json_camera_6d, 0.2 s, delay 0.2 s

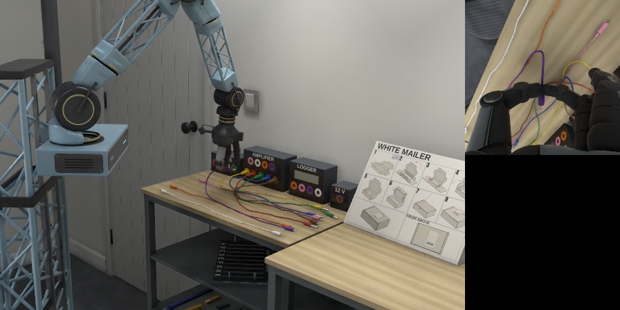R -36 52 2256, -8 94 33, 25 -30 92, 0, tips 0 -12 158, 30 96 176, 0 9 160, -30 96 176. Base. Camera 757, 1 -97 -26
{"arm": {"position": [-0.036, 0.052, 2.256], "rotation": [-0.964, -0.162, 0.210, 0.251, -0.305, 0.919], "gripper": 0.000, "thumb": [0.000, -0.012, 0.158], "index": [0.030, 0.096, 0.176], "middle": [0.000, 0.009, 0.160], "ring": [-0.030, 0.096, 0.176]}, "base": [0.000, 0.000, 0.000]}

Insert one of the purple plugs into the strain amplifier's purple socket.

{"arm": {"position": [0.001, 0.045, 2.264], "rotation": [-0.946, -0.001, -0.324, -0.309, -0.296, 0.904], "gripper": 0.000, "thumb": [0.000, 0.003, 0.148], "index": [0.030, 0.095, 0.176], "middle": [0.000, -0.015, 0.143], "ring": [-0.030, 0.096, 0.175]}, "base": [0.000, 0.000, 0.000]}
